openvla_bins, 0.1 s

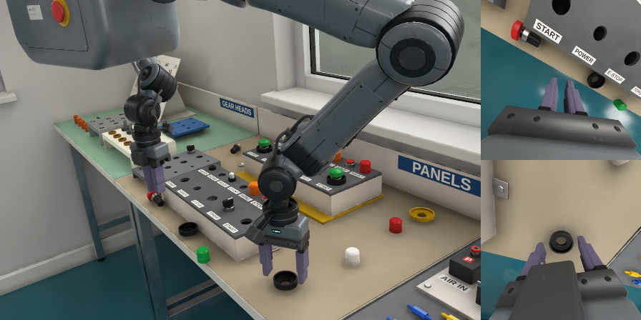R 90 225 954, 9 92 37, 88 10 -46, 65. L -219 70 1230, 10 92 37, 79 16 -59, 18. Base. Camera 601, -10 -92 -37

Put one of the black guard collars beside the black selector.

129 130 129 128 128 128 68 128 128 128 128 128 128 48 128 128 128
